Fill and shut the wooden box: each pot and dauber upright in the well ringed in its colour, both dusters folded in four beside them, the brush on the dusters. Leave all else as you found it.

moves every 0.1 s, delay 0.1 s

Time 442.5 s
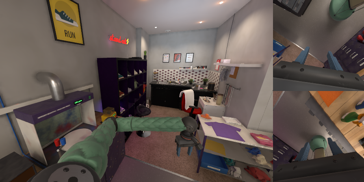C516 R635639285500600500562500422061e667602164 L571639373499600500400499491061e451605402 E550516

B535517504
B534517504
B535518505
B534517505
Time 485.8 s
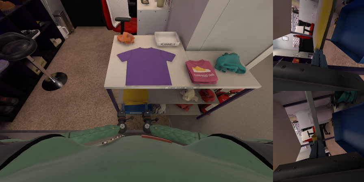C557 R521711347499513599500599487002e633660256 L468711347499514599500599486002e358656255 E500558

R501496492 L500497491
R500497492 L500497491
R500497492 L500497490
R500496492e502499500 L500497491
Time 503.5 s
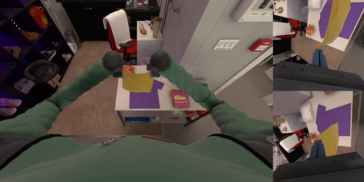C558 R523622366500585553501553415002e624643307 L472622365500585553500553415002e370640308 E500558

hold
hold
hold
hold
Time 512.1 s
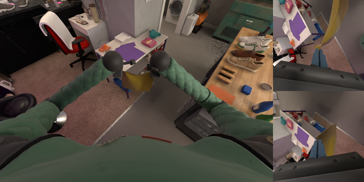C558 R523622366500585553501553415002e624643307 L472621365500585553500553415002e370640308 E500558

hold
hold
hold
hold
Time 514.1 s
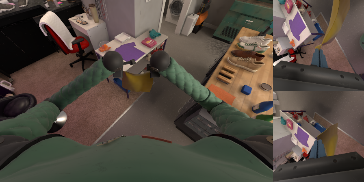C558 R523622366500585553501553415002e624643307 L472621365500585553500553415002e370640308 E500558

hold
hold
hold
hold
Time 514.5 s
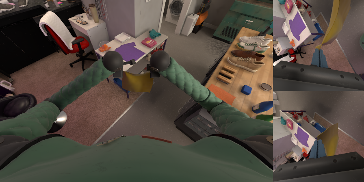C558 R523622366500585553501553415002e624643307 L472621365500585553500553415002e370640308 E500558

hold
hold
hold
hold
hold
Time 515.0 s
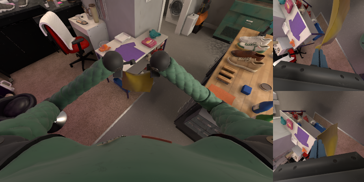C558 R523622366500585553501553415002e624643307 L472621365500585553500553415002e370640308 E500558

hold
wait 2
B499499499
B497495497
B494489495
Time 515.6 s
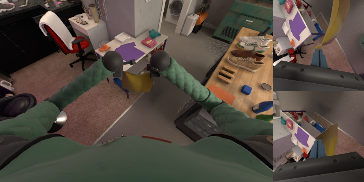C558 R523622366500585553501553415002e625643306 L473622365500585553500553415002e371640308 E500558

B492484493
B489479490
B486474487
B483469485
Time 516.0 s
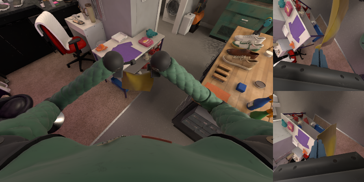C558 R524622365500585553501553415002e628643305 L473621365500585553500553415002e373640308 E500558

B481464483
B479460481
B476456478
B474454477
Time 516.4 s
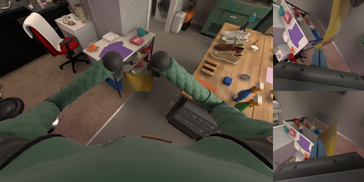C558 R524622365500585553501553415002e628643304 L473621365500585553500553415002e374640308 E500558

B472449475
B471447474
B470445473
B468441471
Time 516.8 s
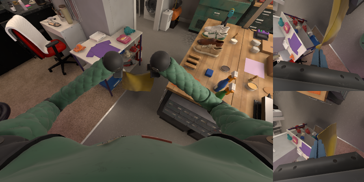C558 R523622365500585553501553415002e628643304 L473621365500585553500553415002e374640307 E500558

B467441471
B466439470
B466439470
B466440470
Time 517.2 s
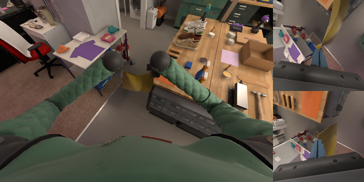C558 R523621365500585553501553415002e628643304 L472621365499585553500553415002e373640308 E500558

B466438469
B467440471
B468442471
R498499499 B468442471
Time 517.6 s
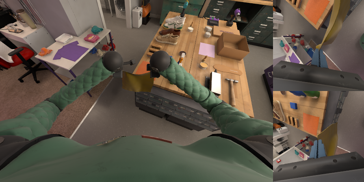C558 R523622365500585553501553415002e628643304 L472621365499585553500553415002e373640308 E500558

B469445473
B471447475
B473451476
B475454477
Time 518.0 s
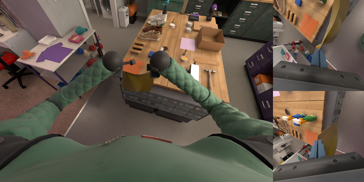C558 R523622366500585553501553415002e626644305 L472621365499585553500553415002e372640308 E500558

B477457479
B479461481
B482467484
B484471486
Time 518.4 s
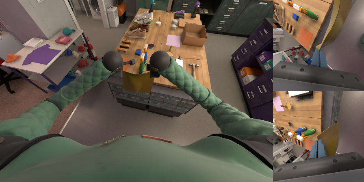C558 R523622366500585553501553415002e625644306 L472621365499585553500553415002e371640308 E500558

B487477489
B490481491
B493486493
B496492496
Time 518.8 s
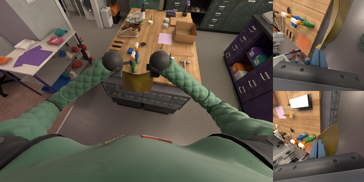C557 R523622366500585553501553415002e623644307 L472621366499585553500553415002e369640308 E500558

B498497498
B500497499
B501493498
B502488497
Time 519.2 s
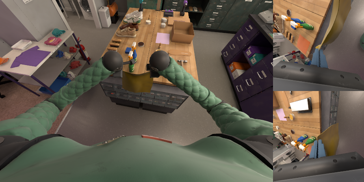C558 R523622366500585553501553415002e625643307 L472622366500585553500553415002e371640309 E500558

B503484495
B503479493
B503474492
B504469490
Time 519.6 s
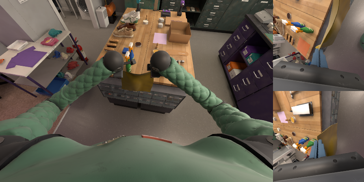C558 R524622366500585553501553415002e627643307 L473622365500585553500553415002e373640309 E500558

B504466489
B504462488
B505458486
B506455485
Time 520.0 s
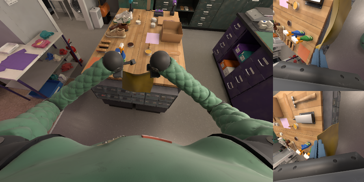C558 R523622366500585553501553415002e627643307 L473622365500585553500553415002e373640309 E500558

B506451484
B506448483
B506446482
B506443481
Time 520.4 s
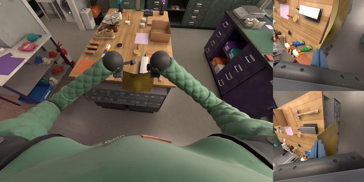C558 R524622365500585553501553415002e628643306 L473622365500585553500553415002e374640309 E500558

B507442481
B507439480
B507438480
B507439480
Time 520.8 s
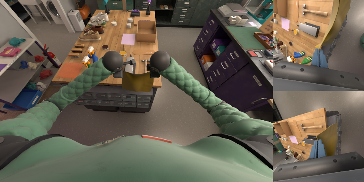C558 R523622365500585553501553415002e628643306 L473622365500585553500553415002e374640310 E500558

B507439480
B507438480
B507438480
B507438480
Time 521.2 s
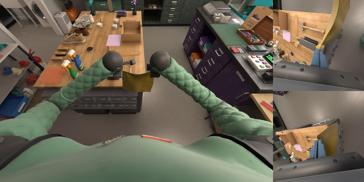C558 R523622365500585553501553415002e628643306 L473621365500585553500553415002e374640309 E500558

B507441480
B506443481
B506444482
B506446482
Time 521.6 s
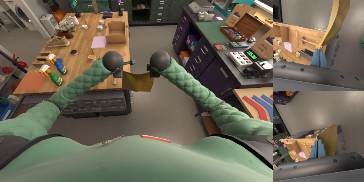C558 R523622365500585553501553415002e627643306 L472621365499585553500553415002e373640309 E500558

B506449483
B506451484
B505455486
B505458486
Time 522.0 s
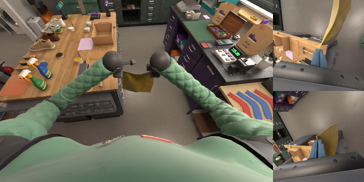C558 R523622365500585553501553415002e626643307 L472621365499585553500553415002e372640309 E500558

B505463488
B504466489
B503470490
B503474492
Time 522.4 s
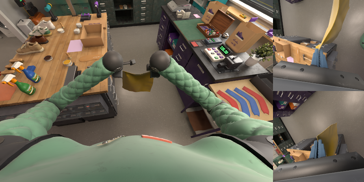C558 R523622365500585553501553415002e625644307 L472621365499585553500553415002e370640308 E500558

B503479493
B502484495
B501489496
B501494498
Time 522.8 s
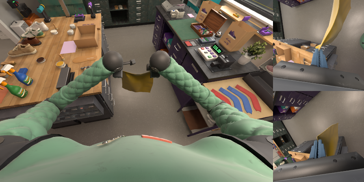C558 R523622365500585553501553415002e623644307 L472621365499585553500553415002e369640308 E500558

hold
hold
hold
hold
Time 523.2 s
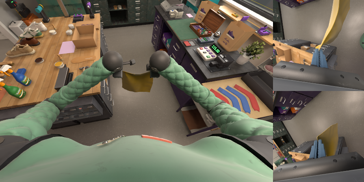C558 R523622366500585553501553415002e624643307 L472621365500585553500553415002e370640308 E500558

hold
hold
hold
hold
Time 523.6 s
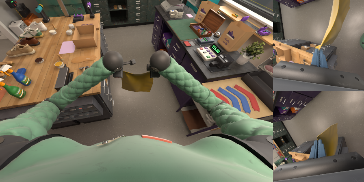C558 R523622366500585553501553415002e624643307 L472621365500585553500553415002e369640308 E500558

hold
hold
hold
B501500499
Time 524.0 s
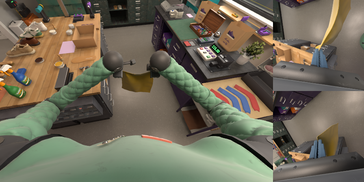C558 R523622366500585553501553415002e624643307 L472621365500585553500553415002e370640308 E500558

B503500497
B505500494
B508500491
B512500489
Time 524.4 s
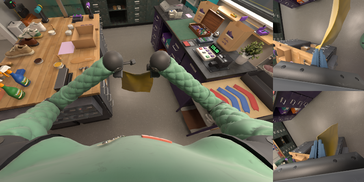C557 R523622366500585553501553415002e624644308 L472621366500585553500553415002e370640310 E500558

B515501486
B516501484
B519501481
B522501479
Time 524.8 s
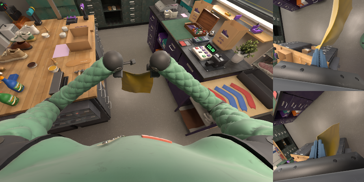C558 R523622366500585553501553415002e625643307 L472622366500585553500553415002e370640311 E500558

B524500476
B527500474
B529501472
B530501470
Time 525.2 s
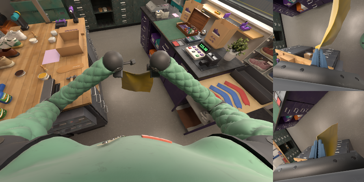C557 R523622366500585553501553415002e625644308 L472621366500585553500553415002e371640312 E500558

B532501468
B534501466
B534501466
B536501464
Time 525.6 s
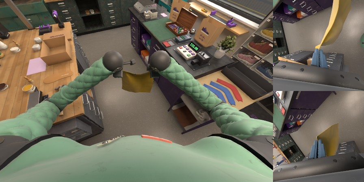C558 R523622366500585553501553415002e625643307 L473622365500585553500553415002e371640312 E500558

B538501463
B538501464
B539501462
B538501462
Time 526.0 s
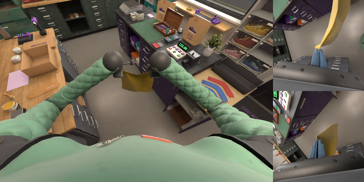C558 R523622366500585553501553415002e625643307 L473622365500585553500553415002e371640312 E500558

B539500461
B538500463
B539501462
B538501463
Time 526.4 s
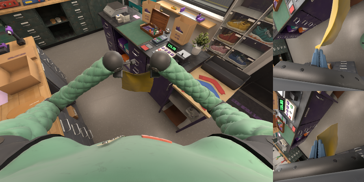C558 R523622365500585553501553415002e625643307 L472621365500585553500553415002e371640312 E500558

B536501464
B536501464
B535501466
B533501467
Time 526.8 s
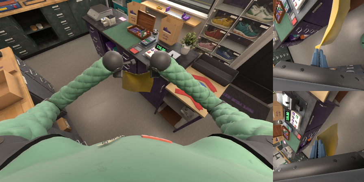C558 R523622365500585553501553415002e625643307 L472621365500585553500553415002e371640311 E500558

B532501468
B530500470
B528500472
B526501475
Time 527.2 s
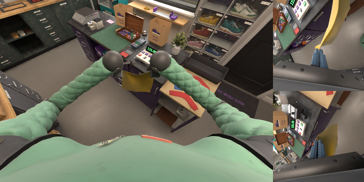C558 R523622365500585553501553415002e625643307 L473621365500585553500553415002e371640311 E500558

B524501477
B522501479
B519501481
B516501483
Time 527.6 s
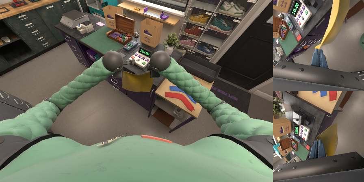C558 R523622365500585553501553415002e624643307 L472621365500585553500553415002e370640310 E500558

B513500487
B511500489
B508501492
B505500495
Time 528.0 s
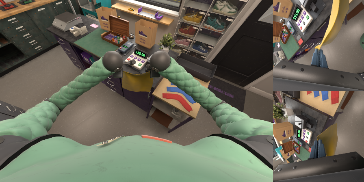C558 R523622365500585553501553415002e624643307 L472621365500585553500553415002e369640308 E500558

hold
hold
hold
hold
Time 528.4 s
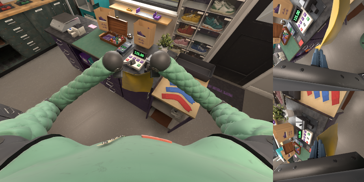C558 R523622365500585553501553415002e624643307 L472621365500585553500553415002e369640308 E500558

hold
hold
hold
hold
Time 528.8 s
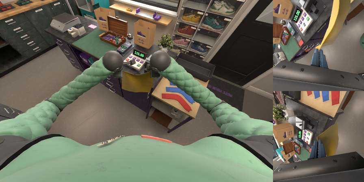C558 R523622366500585553501553415002e624643307 L472622365500585553500553415002e370640308 E500558

hold
hold
hold
hold
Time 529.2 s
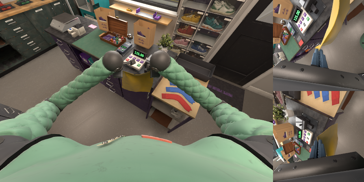C558 R523622366500585553501553415002e624643307 L472621365500585553500553415002e370640308 E500558

hold
hold
hold
hold
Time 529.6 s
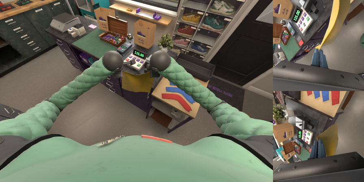C558 R523622366500585553501553415002e624643307 L472621365500585553500553415002e370640308 E500558

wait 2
B501501500
B503505499
B507511498
B511518498
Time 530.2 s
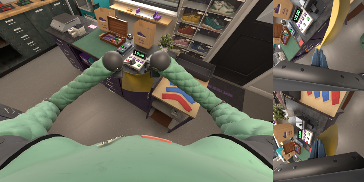C557 R523622366500585553501553415002e622644308 L472621366499585553500553415002e368640310 E500558

B515524498
B519530497
B522536496
B525541496
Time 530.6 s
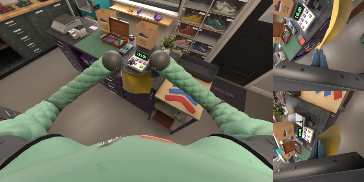C557 R522622366500585553501553415002e620644309 L472622366499585553500553415002e366640310 E500558

B527544495
B530549494
B533553494
B534556494
